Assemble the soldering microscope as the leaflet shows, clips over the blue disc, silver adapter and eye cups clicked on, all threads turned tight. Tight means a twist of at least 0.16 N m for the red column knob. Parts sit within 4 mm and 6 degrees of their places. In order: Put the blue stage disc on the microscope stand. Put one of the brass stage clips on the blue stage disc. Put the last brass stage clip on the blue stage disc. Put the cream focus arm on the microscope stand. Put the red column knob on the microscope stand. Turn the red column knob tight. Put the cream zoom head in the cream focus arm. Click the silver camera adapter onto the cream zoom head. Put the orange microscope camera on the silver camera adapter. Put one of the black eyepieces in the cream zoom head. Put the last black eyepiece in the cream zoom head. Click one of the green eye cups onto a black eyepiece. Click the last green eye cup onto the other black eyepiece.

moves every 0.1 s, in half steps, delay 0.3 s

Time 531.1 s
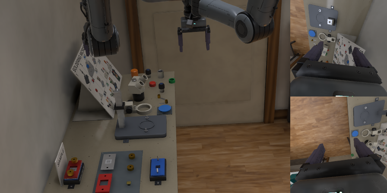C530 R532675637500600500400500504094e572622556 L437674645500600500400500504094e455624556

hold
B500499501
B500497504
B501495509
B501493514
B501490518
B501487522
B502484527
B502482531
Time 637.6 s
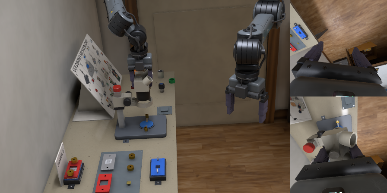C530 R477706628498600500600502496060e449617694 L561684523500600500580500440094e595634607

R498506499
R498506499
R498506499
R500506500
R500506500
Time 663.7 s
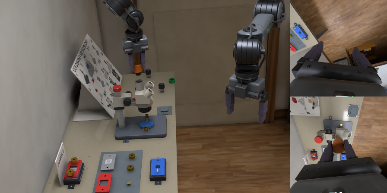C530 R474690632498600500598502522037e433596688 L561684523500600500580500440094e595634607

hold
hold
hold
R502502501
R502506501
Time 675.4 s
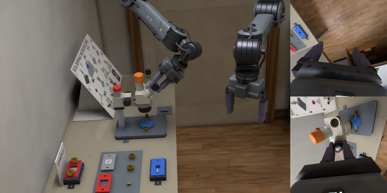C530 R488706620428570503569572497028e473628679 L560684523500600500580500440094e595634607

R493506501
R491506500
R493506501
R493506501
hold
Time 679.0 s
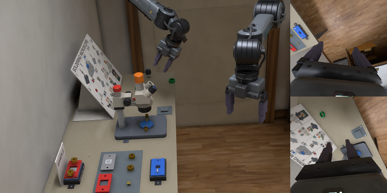C530 R495713681457590513576543452044e456619722 L560684523500600500580500440094e595634607

R477536590490520485500
R478536593491520483500e484462537
R480538594491520483500
R478536593490520485500
R480536594490520485500
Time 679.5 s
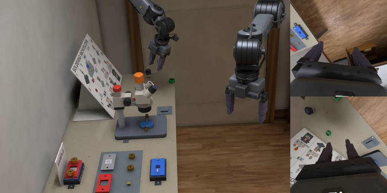C530 R489723706473596511570527434044e448608734 L560684523500600500580500440094e595634607

R478536593491520483500
R478534589493520484500
R480530581492518486500
R484528569492516489500
R488520551495512493500
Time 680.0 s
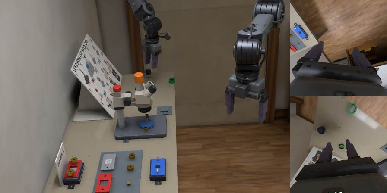C530 R483733729487599506559513421044e447600743 L561684524500600500580500440094e595634607

R493514533497508494500
R495508518497506496500e502504497
R497504510
hold
hold
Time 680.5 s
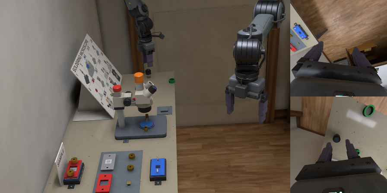C530 R478740749499600501547501412044e450600747 L560684523500600500580500440094e595634607

hold
hold
R500522500498500499500
R499544502
R502548501
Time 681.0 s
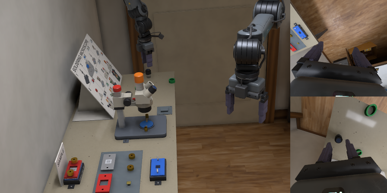C530 R478741750500600500546501411044e450600747 L560684523500600500580500440094e595634607

R500540500
R500530500
R500520500
R500512500
R499506502
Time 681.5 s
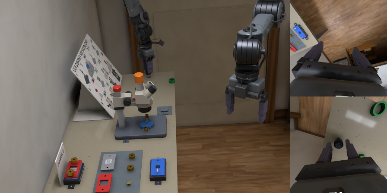C530 R478751750500600500546500411044e456608744 L560684523500600500580500440094e595634607

R500502500
hold
hold
hold
R500500500500500500460
R500500500500500500460
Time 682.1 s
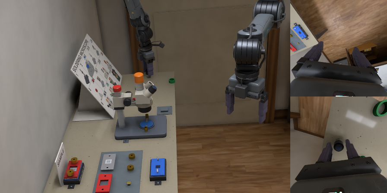C530 R478753750500600500546500411044e458611743 L560684523500600500580500440094e595634607

R500500500500500500460
hold
hold
R500500500500500500464
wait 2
R501494498
R501462489501500503500
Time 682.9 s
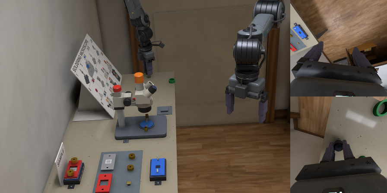C530 R478753750500600500546500411028e458611743 L560684523500600500580500440094e595634607

R505430475502500505500e451446514
R510428449501500510500
R520444422499500513500
R527456410499498518500
R524456411501498519500
R523456412501500519500
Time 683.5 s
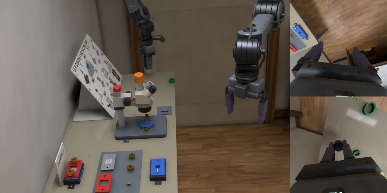C530 R479742744496600501546503411028e450602745 L560684524500600500580500440094e595634607

R522456411499500518500e503518479
R523456412499500518500e506526473
R522456411501500519500e511534467
R523456412501500519500e514544455
R523456412501500519500e511552431
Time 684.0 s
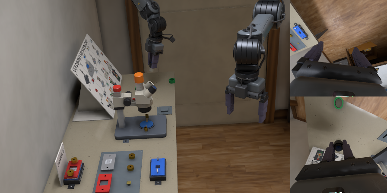C530 R486729720479598501546510412028e450603743 L560684524500600500580500440094e595634607

R523456412501500519500e509558393
R524454411501500519500e504556344
R524456411501500519500e503538309
R517456411501500519500e504514324
R514456409500500521500e508500374
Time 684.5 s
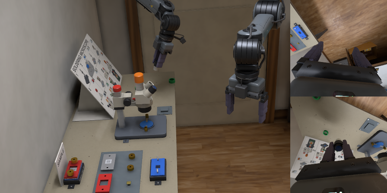C530 R492716696463593501543519412028e452615726 L560684524500600500580500440094e595634607

R515460410500502521500e513500427
R509466405501502519500e518506460
R500476402501500519500e522510473
R489486400501498519500e528512470
R481496402501500519500
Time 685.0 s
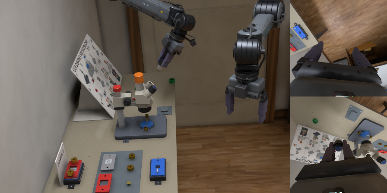C530 R498705672447585502539526412028e454620688 L560684523500600500580500440094e595634607

R479502410500500516500
R480504425499500513500
R483504445499498511500
R489504462501498507500
R494502478500500504500
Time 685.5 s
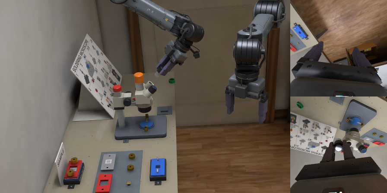C530 R495701645433574503534534412028e462623679 L561684523500600500580500440094e595634607

R497500489
hold
R498500499
hold
hold
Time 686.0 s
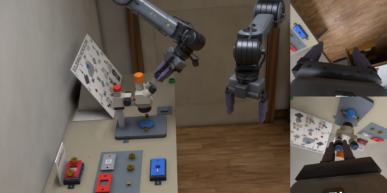C530 R493702636429570503532536412028e466623675 L561684523500600500580500440094e595634607

R497502501
R495506502
R493508501
R493508501501500503500
R493508501
R493508501
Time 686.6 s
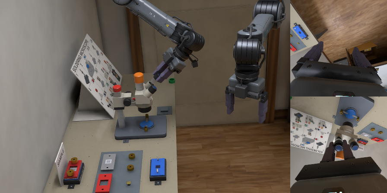C530 R492703636429570503532536412028e466623676 L560684523500600500580500440094e595634607

R491506500
R491506500
R493508501
R493508501
R493508501
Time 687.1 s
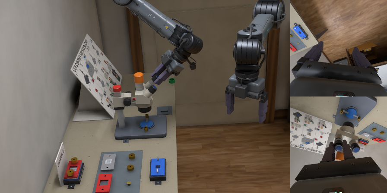C530 R489705636428569503531536412028e466624676 L560684523500600500580500440094e595634607

R493508501
R493508501
R493506501
R493506501
R493508501
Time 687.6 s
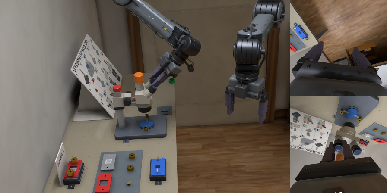C530 R487707636428569503531536412028e466624678 L560684523500600500580500440094e595634607

R493508501
R500500500
hold
hold
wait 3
R500500500500500500510
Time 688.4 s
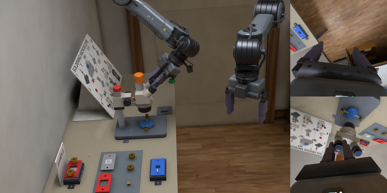C530 R486708636428569503531536412028e466625679 L560684523500600500580500440094e595634607

hold
hold
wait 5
R534476505499500497509
R566460516501498494500
R573490541502496488500
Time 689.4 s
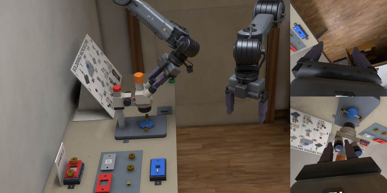C530 R486708636428569503531536412038e466625679 L560684523500600500580500440094e595634607

R561532568501494482500
R551550585503494479500
R546552585504494477500
R539550586502492476500
R529550592502492476500
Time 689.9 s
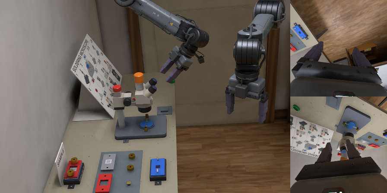C530 R502708647436577501538533414047e467626680 L561684524500600500580500440094e595634607

R516548596502494476500
R507546595501494478500
R499544596501492478500
R498544598501492478500
R498544599502494476500
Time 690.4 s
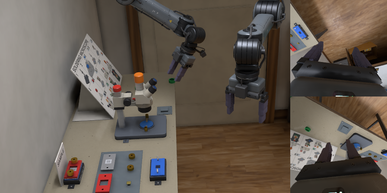C530 R510722672454589500550525417047e466629699 L561684523500600500580500440094e595634607

R498544598502494476500
R497544597501492478500
R499542596501492478500e488472551
R499542596501494478500e488476539
R499542596504494477500e491480532
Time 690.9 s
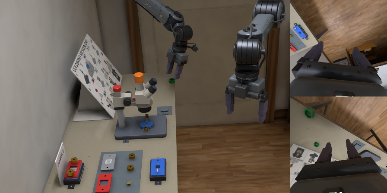C530 R509734699474597499560515421047e463623725 L560684524500600500580500440094e595634607

R499538589503494479500e495484525
R498530574501494482500e497490517
R499522555501496487500
R499516538500498491500
R500510521501498494500
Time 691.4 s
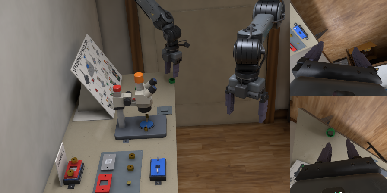C530 R508745724494600499566504425047e461617736 L560684524500600500580500440094e595634607

R500504509
R499502502
hold
hold
R500500500
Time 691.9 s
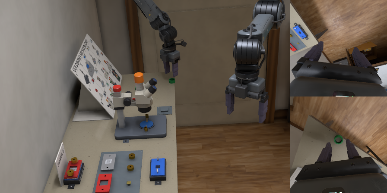C530 R508748731501600500568500427047e461617738 L560684523500600500580500440094e595634607

R500502500
R500518500
R500536500
R501540498
R500534500
R500526500
R500518500
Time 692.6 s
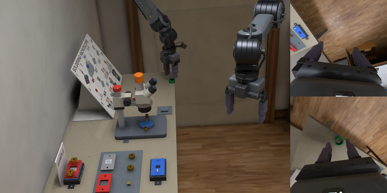C530 R508752731500600500568500427047e464619736 L560684523500600500580500440094e595634607

R500510500
R500506500
hold
hold
hold
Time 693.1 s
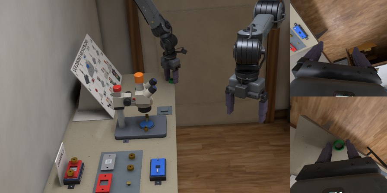C530 R508759731500600500568500427047e469623734 L561684523500600500580500440094e595634607

R497500501500500500460
R500500500500500500460
R500500500499500502460
hold
hold
R500500500500500500461
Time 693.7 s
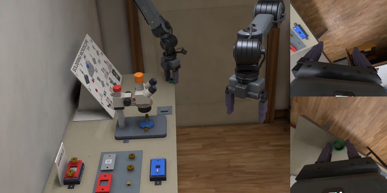C530 R508759731500600500568500427047e469623734 L560684523500600500580500440094e595634607

hold
R500500500
R498492499
R497458489501500503500e465478506
R494424474502500505500e444462510
R490420449502500513500e451468505
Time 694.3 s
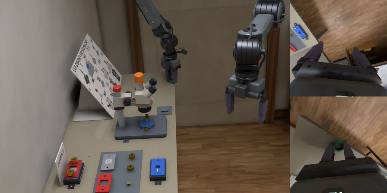C530 R508759731500600499568500427031e470623734 L560684523500600500580500440094e595634607

R487432424501500519500e470484492
R488438411499500522500
R483438411501500523500
R485438412501500523500
R484440409501500523500e489512455
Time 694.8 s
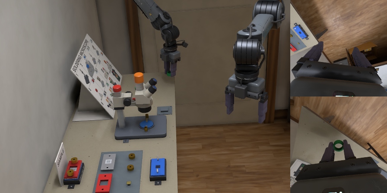C530 R506743721491600501568507427031e459616735 L560684524500600500580500440094e595634607

R484440409501500523500e487516438
R484438409501500523500e487518424
R486438414502500522500e487514408
R484438413501500523500
R483438411501500523500
